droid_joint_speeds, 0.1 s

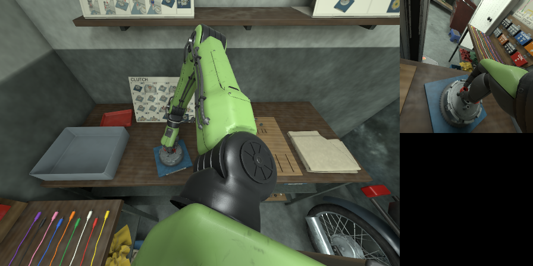R joints -62 120 100 34 43, 351 -342 112, 0 0 -100, 5 100 0, 4, tips 15 33 124, 16 61 125, 7 44 67, -10 42 59. Torso joints 816. Base. Head -66 52. Camera 80 -69 714, 25 -56 -79, -91 -41 0

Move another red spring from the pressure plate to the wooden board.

[0.03, -0.01, 0.01, 0.01, 0.01, 1.00, 0.000, 0.000, 0.000, 0.000, 0.000, 0.000, 0.000, 0.000, 0.000, 0.000, 0.000, 0.000, -0.010, 0.000, 0.000, 0.00, 0.00, 0.00]
